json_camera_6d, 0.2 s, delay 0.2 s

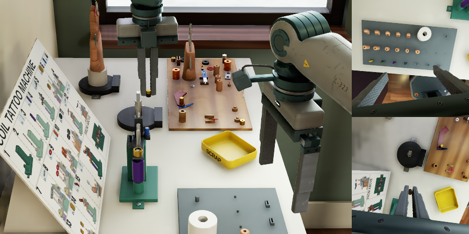R -63 -65 1344, -1 86 50, 99 -6 12, 11. L 180 107 993, -1 86 50, -26 -49 83, 128. Base. Camera 767, 1 -86 -50
{"right": {"position": [-0.063, -0.065, 1.344], "rotation": [-0.129, -0.501, 0.856, 0.992, -0.059, 0.115], "gripper": 0.011}, "left": {"position": [0.180, 0.107, 0.993], "rotation": [-0.967, 0.120, -0.226, -0.256, -0.487, 0.835], "gripper": 0.128}, "base": [0.000, 0.000, 0.000]}

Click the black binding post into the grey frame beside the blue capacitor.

{"right": {"position": [-0.076, -0.023, 1.250], "rotation": [-0.043, -0.501, 0.864, 0.999, -0.009, 0.044], "gripper": 0.000}, "left": {"position": [0.180, 0.107, 0.992], "rotation": [-0.967, 0.120, -0.226, -0.256, -0.489, 0.834], "gripper": 0.128}, "base": [0.000, 0.000, 0.000]}
